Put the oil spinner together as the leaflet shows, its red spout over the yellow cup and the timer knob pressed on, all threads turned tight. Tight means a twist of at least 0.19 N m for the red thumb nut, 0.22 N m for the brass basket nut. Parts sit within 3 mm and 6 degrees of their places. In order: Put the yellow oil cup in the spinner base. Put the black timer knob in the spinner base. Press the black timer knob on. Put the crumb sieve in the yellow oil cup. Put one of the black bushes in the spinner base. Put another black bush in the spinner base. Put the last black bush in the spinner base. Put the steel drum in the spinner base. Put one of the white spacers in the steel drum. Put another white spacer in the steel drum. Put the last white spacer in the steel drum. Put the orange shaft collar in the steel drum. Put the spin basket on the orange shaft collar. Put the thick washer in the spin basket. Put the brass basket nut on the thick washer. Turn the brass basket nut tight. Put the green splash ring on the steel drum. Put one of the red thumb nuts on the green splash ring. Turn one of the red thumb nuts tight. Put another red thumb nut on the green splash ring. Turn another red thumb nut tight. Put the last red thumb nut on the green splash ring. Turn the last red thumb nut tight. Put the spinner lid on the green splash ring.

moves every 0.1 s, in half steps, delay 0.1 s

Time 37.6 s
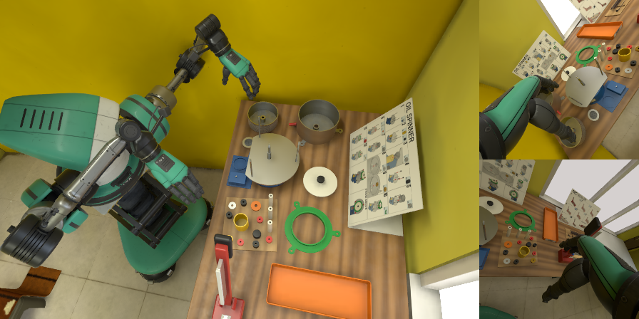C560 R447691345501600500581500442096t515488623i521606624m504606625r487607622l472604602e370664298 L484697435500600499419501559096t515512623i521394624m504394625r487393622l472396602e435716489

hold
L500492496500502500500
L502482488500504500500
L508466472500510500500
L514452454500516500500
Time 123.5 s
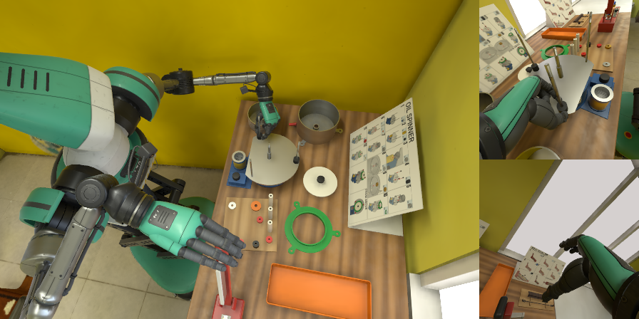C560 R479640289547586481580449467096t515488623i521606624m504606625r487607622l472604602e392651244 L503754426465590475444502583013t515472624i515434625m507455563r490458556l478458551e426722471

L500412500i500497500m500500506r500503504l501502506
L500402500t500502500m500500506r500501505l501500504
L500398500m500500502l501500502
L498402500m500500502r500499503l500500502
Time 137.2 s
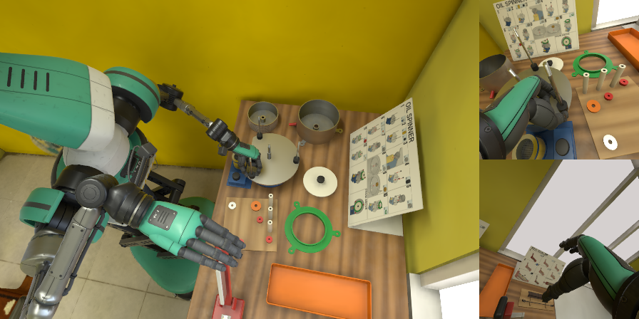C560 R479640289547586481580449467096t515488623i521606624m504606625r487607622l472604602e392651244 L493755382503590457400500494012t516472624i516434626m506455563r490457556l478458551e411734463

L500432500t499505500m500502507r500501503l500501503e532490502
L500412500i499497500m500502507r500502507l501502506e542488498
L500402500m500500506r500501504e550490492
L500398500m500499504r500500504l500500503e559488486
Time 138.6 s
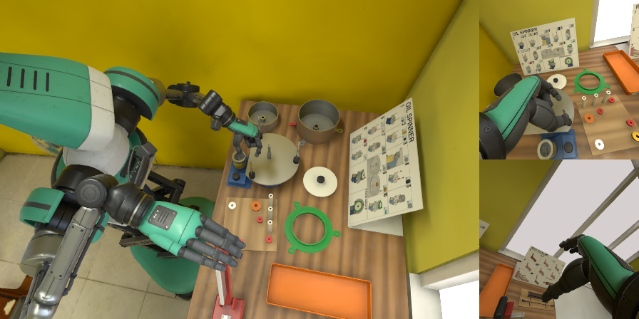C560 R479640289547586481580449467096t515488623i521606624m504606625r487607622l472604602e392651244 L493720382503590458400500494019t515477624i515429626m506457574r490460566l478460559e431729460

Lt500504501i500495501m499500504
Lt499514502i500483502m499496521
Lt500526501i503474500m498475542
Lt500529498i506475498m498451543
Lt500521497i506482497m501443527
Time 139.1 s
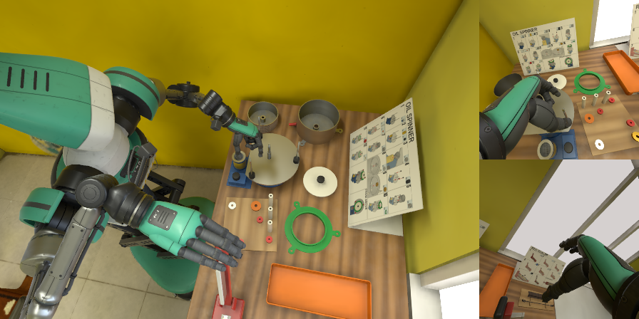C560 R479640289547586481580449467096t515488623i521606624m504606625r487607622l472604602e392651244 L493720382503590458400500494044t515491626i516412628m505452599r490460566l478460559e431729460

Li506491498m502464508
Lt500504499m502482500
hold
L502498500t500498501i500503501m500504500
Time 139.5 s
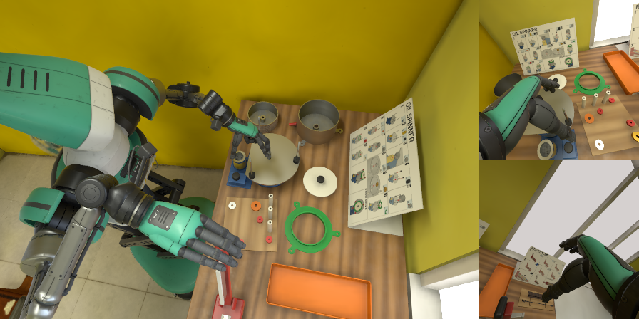C560 R479640289547586481580449467096t515488623i521606624m504606625r487607622l472604602e392651244 L493720382503590458400500494096t515512623i523395624m506397625r490460566l478460559e431729460

L510496509502498500500t500492501i500509501m500511500
L524496521504498501500t500488501i500511501m500513500
L544500538506498501500t500487501i500511500m500512500
L562504555510496501500i500510499m500512500
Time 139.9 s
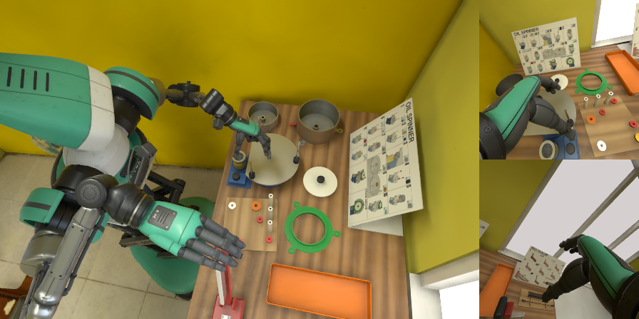C560 R479640289547586481580449467096t515488623i521606624m504606625r487607622l472604602e392651244 L495720384503591459400500493086t515506624i524404626m506405625r490460566l478460559e432729460

L574512566512494501500i500511500m500512500
L579518570514494502500t500497498i500512500m500512500
L581524570512494501500t500492499i500512500m500511500
L582524568512494501500t500490500i500511500m500505500
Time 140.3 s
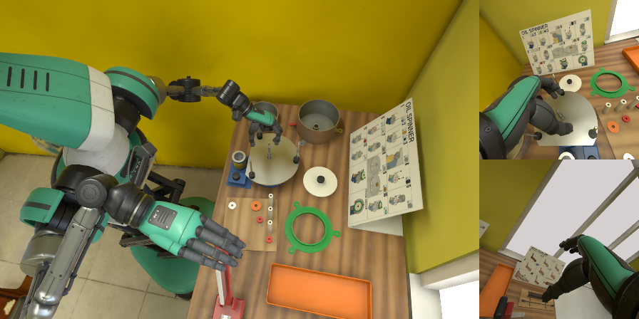C560 R479640289547586481580449467096t515488623i521606624m504606625r487607622l472604602e392651244 L508722397502594466400499490062t515496625i524417626m506420625r490460566l478460559e434725463

L580528568514494502500t500489500i500505500m500504500
L580528568515494500500t500489500i500503500
L579530570515494500500t500498500i500502500m500503500
L577532569512494501500t500500499i500501500m500501500
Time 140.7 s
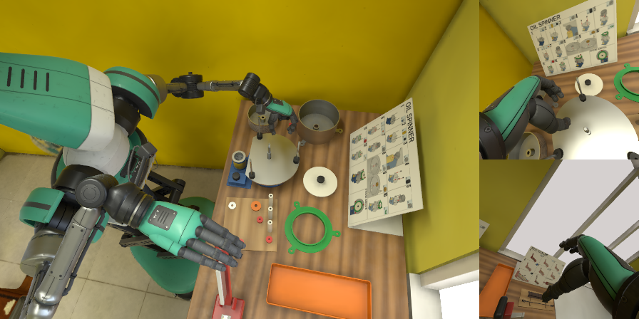C560 R479640289547586481580449467096t515488623i521606624m504606625r487607622l472604602e392651244 L525728411502597474401498486040t515483625i524427625m506427625r490460566l478460559e437721464

L578534567514494502500t500500499
L578534567515494500500t500492499i500503499m500502499r500500499
L578536565515494500500t500498501i500499500m500499500r499500500
L578538565513494499500t500499500i500501500m500501500r499500500
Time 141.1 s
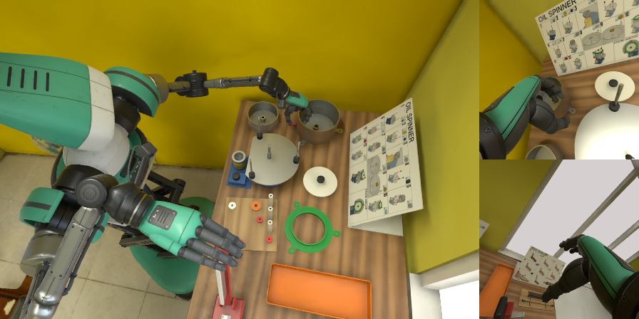C560 R479640289547586481580449467096t515488623i521606624m504606625r487607622l472604602e392651244 L540734426501599483402498483036t515480624i524429625m506429625r490460566l478460559e443718463

L578540565513494499500t500500501i500498501m500499501r500500501
L576542565515494500500t500499500l501501500
L570546559515496500500i500499500
L560546548513496499500
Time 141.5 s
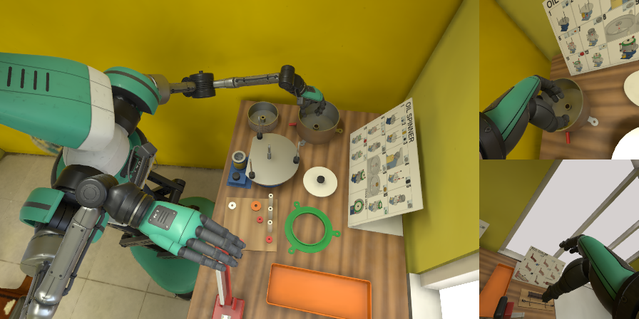C560 R479640289547586481580449467096t515488623i521606624m504606625r487607622l472604602e392651244 L556742440500600491402498479035t515478624i524428626m506429625r490460566l478461559e450714457

L541540533509496498500
L524528519507498498500
L511516507
hold
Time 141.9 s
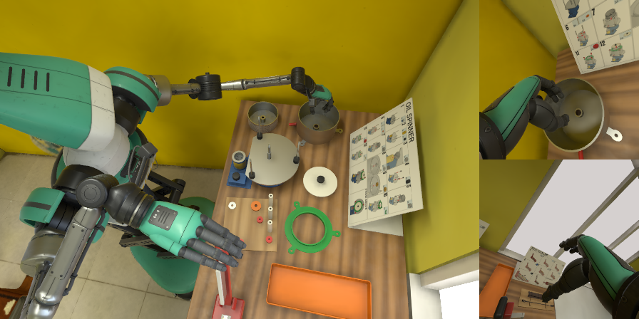C560 R479640289547586481580449467096t515488623i521606624m504606625r487607622l472604602e392651244 L565750448500600497403499476035t515478624i524428625m506428626r490460567l479461559e456711451

hold
L500498500
hold
L500512500
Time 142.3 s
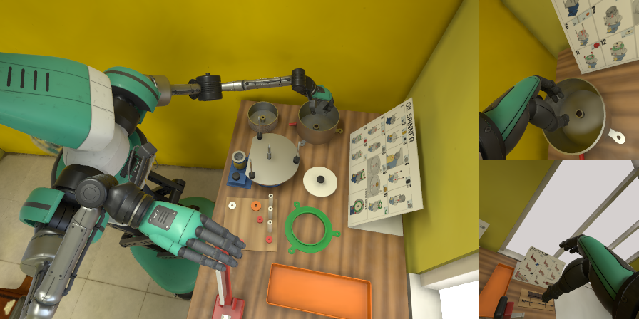C560 R479640289547586481580449467096t515488623i521606624m504606625r487607622l472604602e392651244 L565751448501600498403500477035t515478624i524428625m506428626r490460567l479461559e456711451

L500534500
L500560502
L500580502500498500500
L498588500
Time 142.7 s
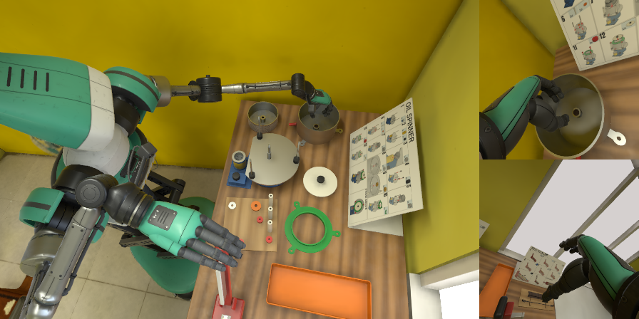C560 R479640289547586481580449467096t515488623i521606624m504606625r487607622l472604602e392651244 L566759448501600498403500476035t515478624i524428625m506428626r490460567l479461559e456713450

L498586500
L500570500
L500552500
L500528500
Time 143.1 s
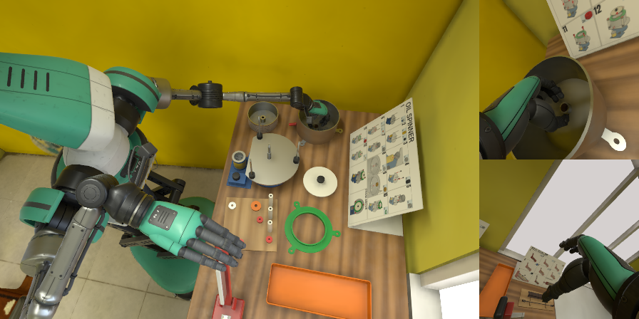C560 R479640289547586481580449467096t515488623i521606624m504606625r487607622l472604602e392651244 L565776448500600498403500475035t515478624i524428625m506428626r490460567l479461559e457716445

L500512500
hold
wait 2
Lt500495500i500505500m500505500
hold
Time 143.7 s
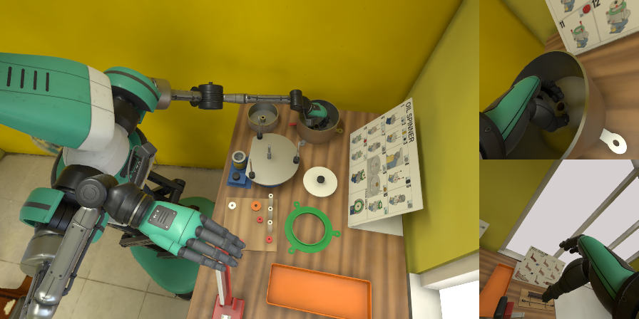C560 R479640289547586481580449467096t515488623i521606624m504606625r487607622l472604602e392651244 L566778448501600498403500475035t515478624i524428625m506429625r490460567l479461559e457716443

Li500505500m500505500
Lt500496500i500505500m500505500
Lt500496500i500505500m500505500
Lt500496500i500505500m500505500
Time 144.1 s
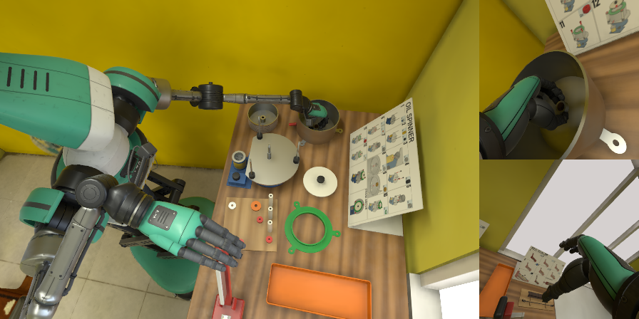C560 R479640289547586481580449467096t515488623i521606624m504606625r487607622l472604602e392651244 L566778448501600498403500475024t515473624i524434626m506435626r490460567l479461559e457716443

Lt500501500i500501500m500506500
Lt500495499i500503499m500502499r500500499
Lt501488497i499506498m500504497r500500497l500499498
Lt502480494i499509497m500507496l500500497
L500494500t501483495i499508498r500500497l501500497
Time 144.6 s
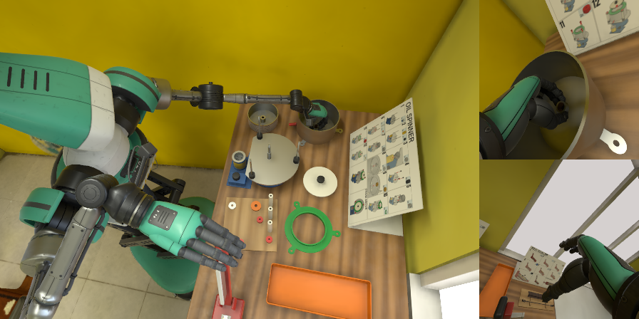C560 R479640289547586481580449467096t515488623i521606624m504606625r487607622l472604602e392651244 L566778448501600498403500475018t515471624i524437625m506439625r490460565l479461558e458716443

L500482500i498508497r500500497l501499498
L500470500t501483495i498509497m500508497r500500497l501499498
L502462500r500500497l500500498
L500464500500500500500r500500497l500500498
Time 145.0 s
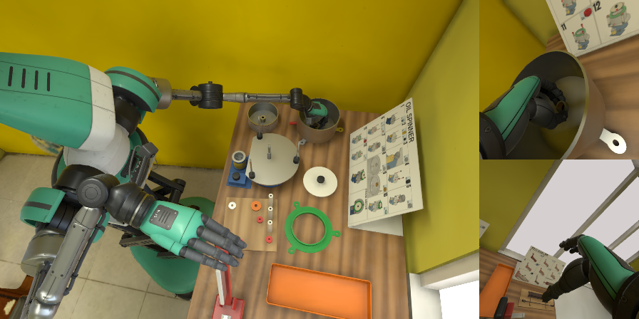C560 R479640289547586481580449467096t515488623i521606624m504606625r487607622l472604602e392651244 L566775448501600499403500475017t515470624i524438625m506439625r490460561l479460555e457716445

Lt502483494l500500498
Lr500499497l500499498
hold
hold
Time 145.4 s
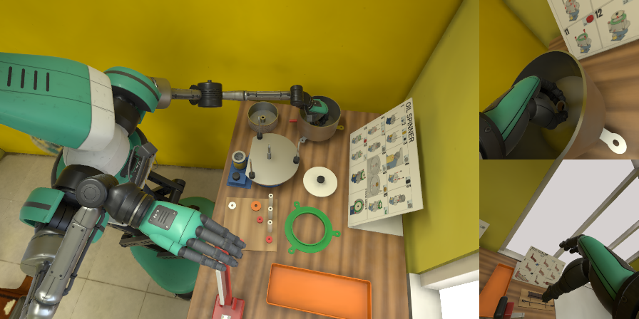C560 R479640289547586481580449467096t515488623i521606624m504606625r487607622l472604602e392651244 L565772448500600499403500475017t515470624i524437625m506439625r490460558l479460552e457715446

Lt502483495r500499499l500499499
hold
L499494498
L499492498r499499499
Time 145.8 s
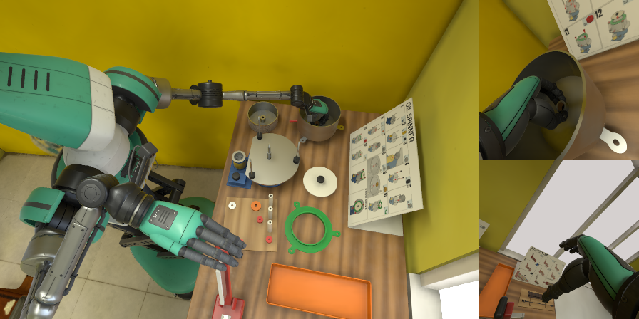C560 R479640289547586481580449467096t515488623i521606624m504606625r487607622l472604602e392651244 L566772448500600498403500475017t515470624i524438625m506439625r490459557l478458551e457715446

hold
hold
hold
L498480500
L495462497
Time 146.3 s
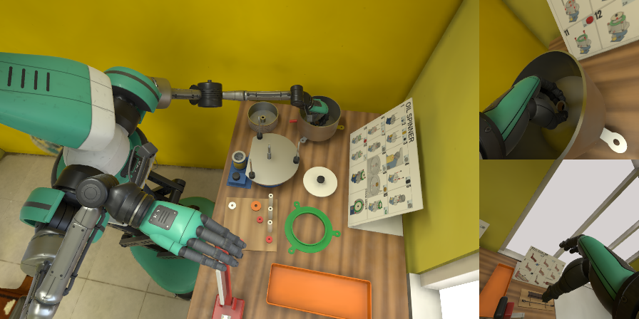C560 R479640289547586481580449467096t515488623i521606624m504606625r487607622l472604602e392651244 L566772448500600499403500475017t516470624i524438625m506439625r490458556l478458551e456716446

L491430494
L485410488e489488534
L478392482
L469390476
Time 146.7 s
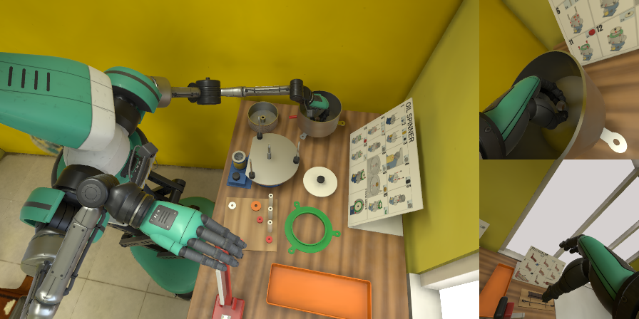C560 R479640289547586481580449467096t515488623i521606624m504606625r487607622l472604602e392651244 L564760447501600499403500475017t516470624i524438625m506439625r490458556l478458551e455715450

L461392467
L452398461
L444406455
L438410451501500502500
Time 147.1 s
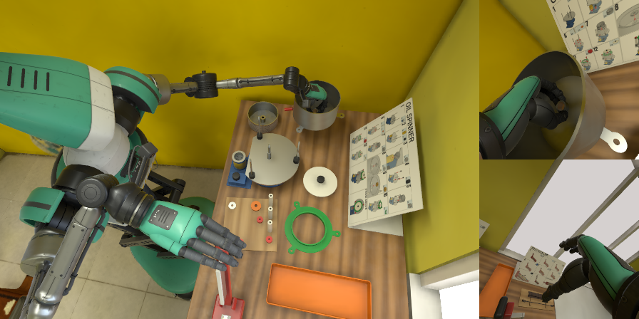C560 R479640289547586481580449467096t515488623i521606624m504606625r487607622l472604602e392651244 L557740441501600499403501476017t516470624i524438625m506439625r490458556l478458551e452713457

L434418444
L430426441
L425434437
L422440435
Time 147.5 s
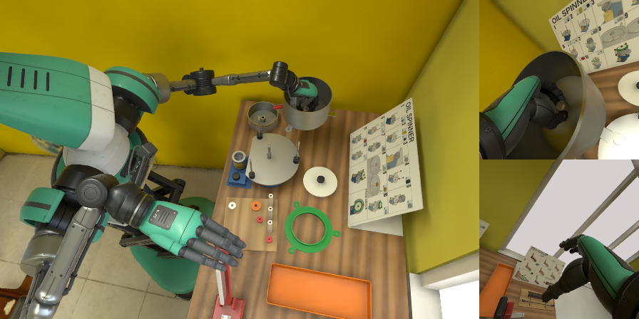C560 R479640289547586481580449467096t515488623i521606624m504606625r487607622l472604602e392651244 L544724430501600500403501476017t516470624i524438625m506439625r490458556l478458551e450712459

L418448432
L415458429e504502493
L414470426500502502500
L415482429e506500491
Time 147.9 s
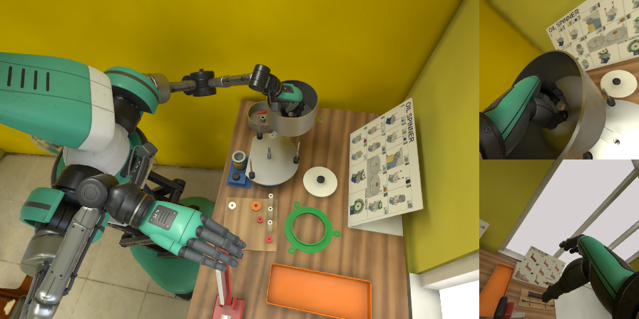C560 R479640289547586481580449467096t515488623i521606624m504606625r487607622l472604602e392651244 L528714417501600500403501476017t516470624i524438625m506439625r490458556l478458551e450713459

L424502435e503492505
L437520447e498486516
L458528464e495494513
L478526482
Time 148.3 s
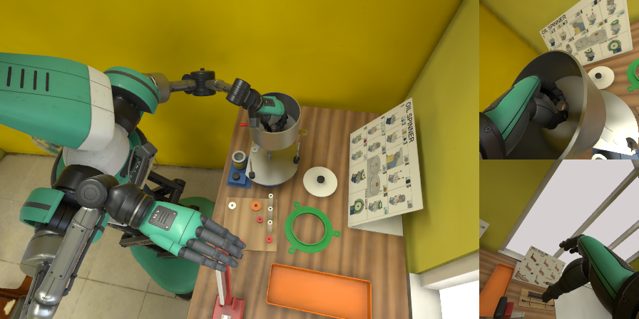C560 R479640288547586481580449467096t515488623i521606624m504606625r487607622l472604602e392651244 L513714403500600500403501477017t516470624i524438625m506439625r490458556l478458551e450712459

L491514494
L499502498500500500500
hold
L498496500
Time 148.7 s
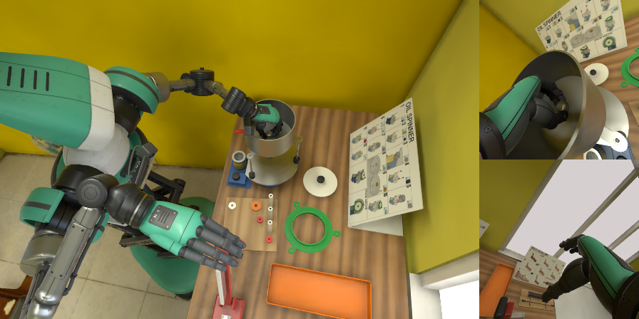C560 R479640289547586481580449467096t515488623i521606624m504606625r487607622l472604602e392651244 L510718401500600500403500476017t516470624i524438625m506439625r490458556l478458551e449713460

hold
hold
hold
hold
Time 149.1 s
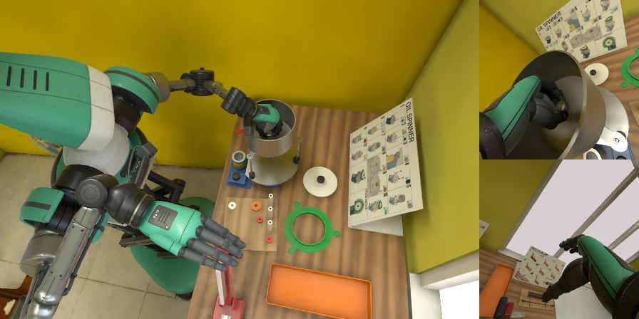C560 R479640289547586481580449467096t515488623i521606624m504606625r487607622l472604602e392651244 L510718401500600500403500476017t516470624i524438625m506439625r490458556l478458551e449713460

hold
L500498500
hold
hold
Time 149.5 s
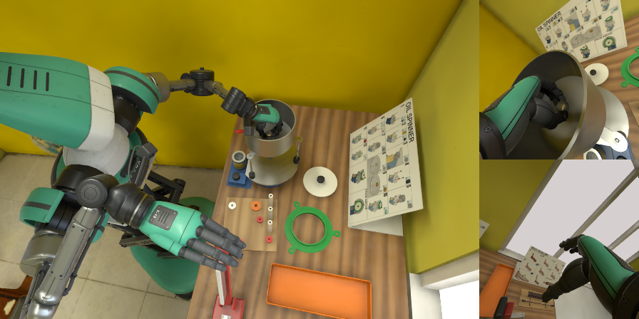C560 R479640289547586481580449467096t515488623i521606624m504606625r487607622l472604602e392651244 L510718401500600500403500476017t516470624i524438625m506439625r490458556l478458551e449713460

hold
L500498500
L500502500500502500500
L500506500
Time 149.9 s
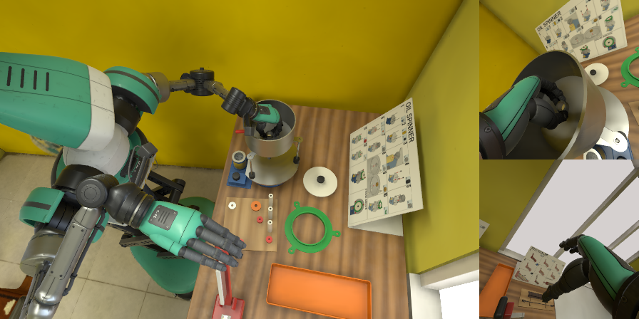C560 R479640289547586481580449467096t515488623i521606624m504606625r487607622l472604602e392651244 L510719401500600500403500476017t516470624i524438625m506439625r490458556l478458551e449713460

L498508500
L498508500
L498508500
L500508500
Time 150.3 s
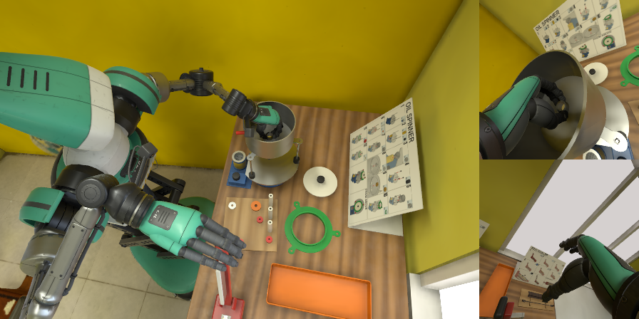C560 R479640289547586481580449467096t515488623i521606624m504606625r487607622l472604602e392651244 L510721401500600500403500477017t516470624i524438625m506439625r490458556l478458551e448713461

L500508500
L498508500
L498508500
L498508500
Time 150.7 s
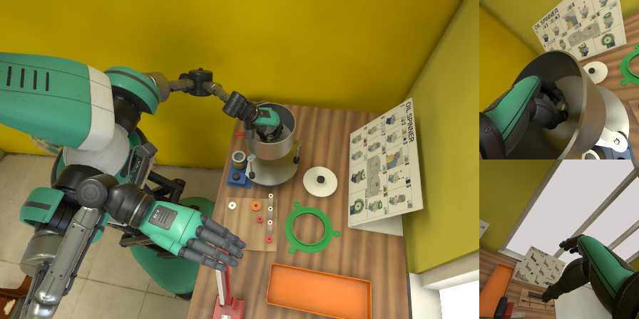C560 R479640289547586481580449467096t515488623i521606624m504606625r487607622l472604602e392651244 L510723401500600500403500477017t516470624i524438625m506439625r490458556l478458551e447714461

L500508502
L500508502
L500508500
L498504500
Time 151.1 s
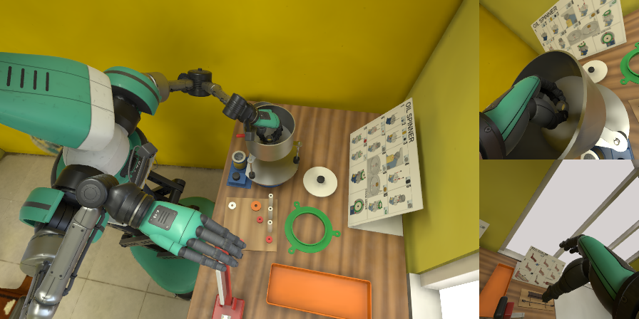C560 R479640289547586481580449467096t515488623i521606624m504606625r487607622l472604602e392651244 L510726401500600500403500477017t516470624i524438625m506439625r490458556l478458551e446715462

L498500500
hold
L498496500502500500500
hold
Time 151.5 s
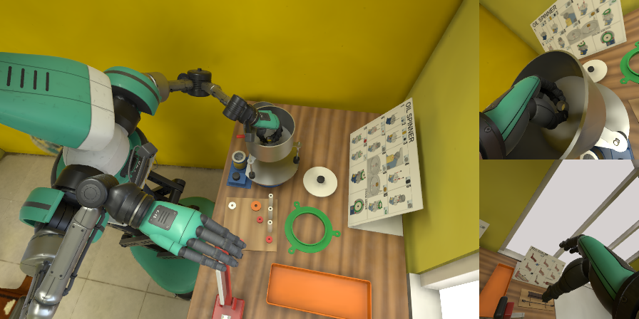C560 R479640289547586481580449467096t515488623i521606624m504606625r487607622l472604602e392651244 L510727401500600500403500477017t516470624i524438625m506439625r490458556l478458551e445715462

hold
L500506500
L500518500
L500534500
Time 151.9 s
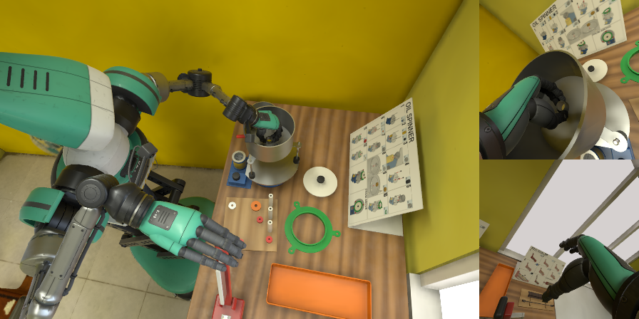C560 R479640289547586481580449467096t515488623i521606624m504606625r487607622l472604602e392651244 L510727401500600501403500477017t516470624i524438625m506439625r490458556l478458551e446715462

L500544500
L498550500
L498550501
L498548500
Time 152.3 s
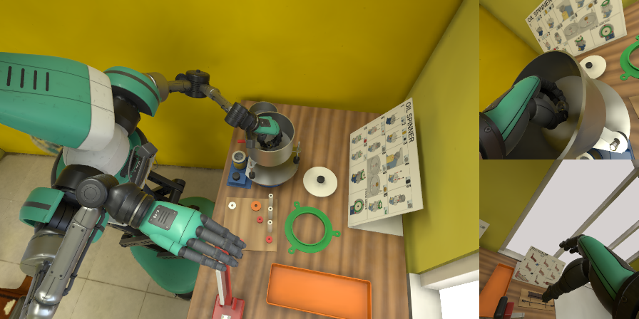C560 R479640289547586481580449467096t515488623i521606624m504606625r487607622l472604602e392651244 L510736401499600501403500477017t516470624i524438625m506439625r490458556l478458551e442717463

L500548500
L498546500
L498542500
L498528500e492502506
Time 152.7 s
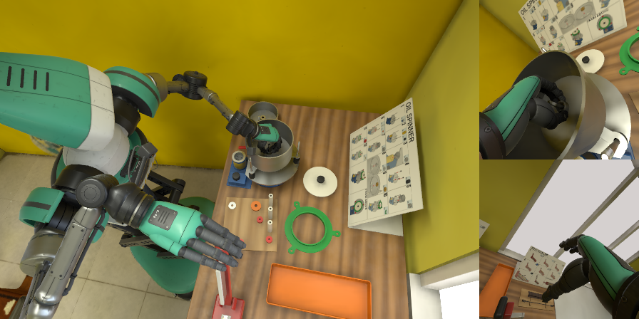C560 R479640289547586481580449467096t515488623i521606624m504606625r487607622l472604602e392651244 L511747401499600501403500477017t516470624i524438625m506439625r490458556l478458551e439720464

L500516500e497498505
hold
L498502500500500500500
hold
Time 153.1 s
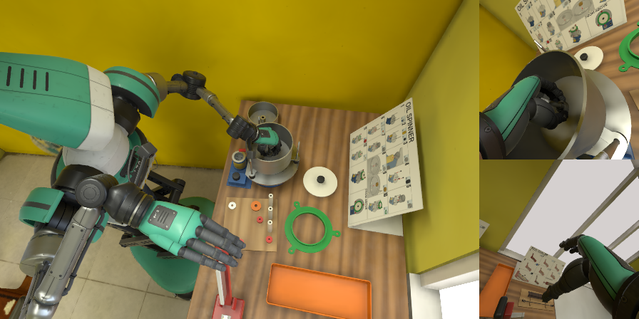C560 R478640289547586481580449467096t515488623i521606624m504606625r487607622l472604602e392651244 L511751401500600501403500477017t516470624i524438625m506439625r490458556l478458551e438720464

hold
L500504500t500491498i499504499m500504498
L500502500t500499500i500500501m500501500
Lt500501500i500499500m500499500
Lt500501500i500498500m500498500
L498498500t500502500m500498500
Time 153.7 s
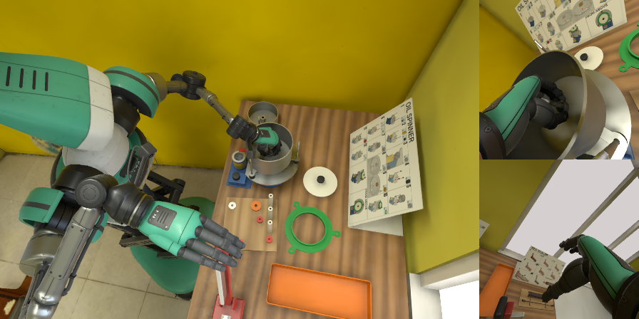C560 R478640289547586481580449467096t515488623i521606624m504606625r487607622l472604602e392651244 L511751401500600501403500477020t516472624i524436626m506438626r490458556l478458551e438720464

L498488500t500503500i500497500m500497500
L500466500t500507500i500492500m500490500r500500503l500501501
L500442500t500505500r500501504l501502505
L500422500i499496500m500495500r501503505l500501504
